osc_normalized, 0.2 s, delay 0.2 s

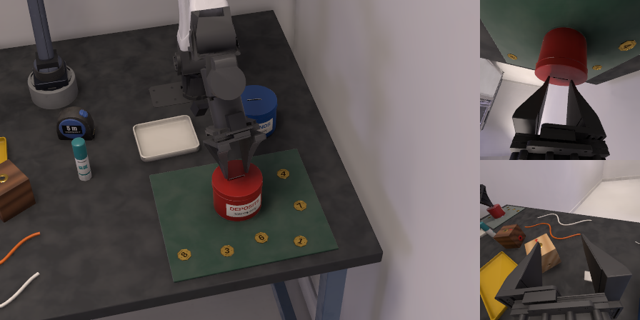R 301 -379 119, 77 60 -22, 61 -79 -3, 75. L 394 309 91, 58 9 -81, -15 99 1, 36. Camera 1356 94 1136, -68 16 -72, 23 97 0

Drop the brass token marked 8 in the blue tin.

[0.000, 0.000, 0.000, 0.000, 0.000, 0.000, -1.00, -0.003, 0.000, 0.002, 0.000, 0.000, 0.000, 0.04]
